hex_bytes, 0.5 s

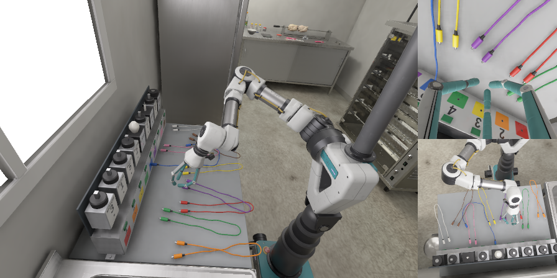R -68 709 589, -41 91 -2, 0 -2 -100, 18, tips 0 -26 199, 9 5 199, -9 5 200. Base. Camera 781, 6 61 79, 100 -9 0

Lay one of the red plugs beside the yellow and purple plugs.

A54A777A5820858847E45800800800800800800800800800800800800
